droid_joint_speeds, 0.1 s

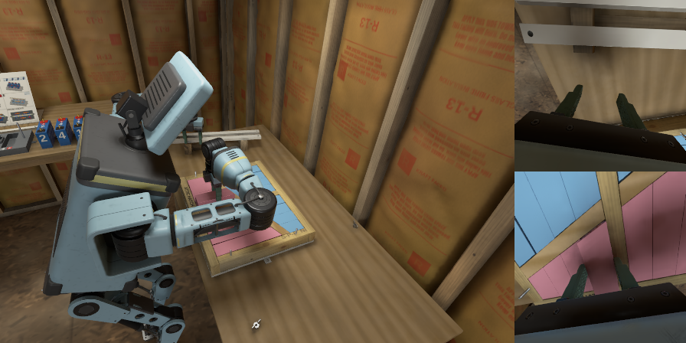R joints 114 7 -83 111 90 -96 -76, 354 42 91, 0 0 -100, 0 -100 0, 49. L joints 110 91 -75 125 95 -96 -81, 356 442 110, 0 0 -100, 91 -41 0, 63. Torso joints 403. Base. Camera 134 -809 843, 34 73 -59, 92 -39 4

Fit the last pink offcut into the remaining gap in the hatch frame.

[-0.12, 0.00, -0.11, 0.00, -0.15, 0.07, -0.01, 0.58, 0.00, 0.00, 0.00, 0.00, 0.00, 0.00, 0.00, 0.43, 0.000, 0.000, 0.000, 0.00]
